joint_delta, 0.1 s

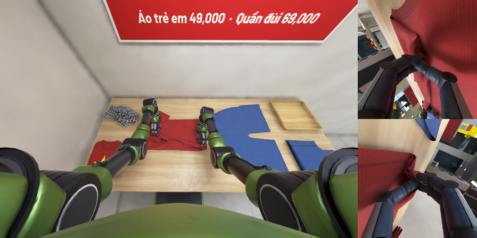R joints -3 22 59 19 -110 167, 407 -166 840, -92 -1 -39, -34 -46 82, 0, tips 0 -5 141, 12 6 144, -12 6 143. L joints -3 28 57 15 -98 167, 493 167 840, -79 -1 -61, 57 -39 -73, 0, tips 0 1 140, 12 0 143, -12 -4 144. Torso joints 668. Base. Head 0 57. Camera 104 0 1660, 54 0 -84, 0 -100 0

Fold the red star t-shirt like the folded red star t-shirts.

R501504492500501499500t500520488i500483491m500483491 L501504494500504498500t500482489i500515492m500518490 B500500500
